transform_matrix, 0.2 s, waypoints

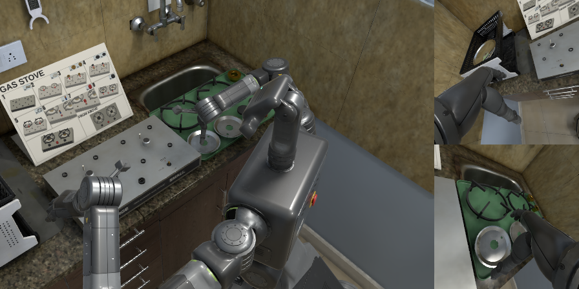R 377 -315 904, 1 -3 -100, 43 -90 3, 96, tips 15 -27 114, 21 121 114, 4 122 115, -13 124 110, -28 118 91. L 394 309 1111, 0 0 -100, -100 0 0, 96, tips 15 12 123, 21 -106 124, 4 -106 125, -13 -107 122, -28 -104 102. Base. Camera -129 724 2039, 27 -63 -72, -89 -45 6
right matrix: 0.905 0.426 0.015 0.377 0.426 -0.904 -0.025 -0.315 0.003 0.029 -1.000 0.904; gripper: 0.096; thumb: 0.015 -0.027 0.114; index: 0.021 0.121 0.114; middle: 0.004 0.122 0.115; ring: -0.013 0.124 0.110; little: -0.028 0.118 0.091
left matrix: 0.001 -1.000 -0.001 0.394 -1.000 -0.001 -0.001 0.309 0.001 0.001 -1.000 1.111; gripper: 0.096; thumb: 0.015 0.012 0.123; index: 0.021 -0.106 0.124; middle: 0.004 -0.106 0.125; ring: -0.013 -0.107 0.122; little: -0.028 -0.104 0.102
base: 0.000 0.000 0.000

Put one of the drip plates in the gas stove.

right thumb: 0.015 -0.029 0.113; index: 0.021 0.122 0.113; middle: 0.004 0.123 0.115; little: -0.029 0.120 0.089
left matrix: 0.001 -1.000 -0.002 0.394 -1.000 -0.001 -0.001 0.309 0.001 0.002 -1.000 1.111
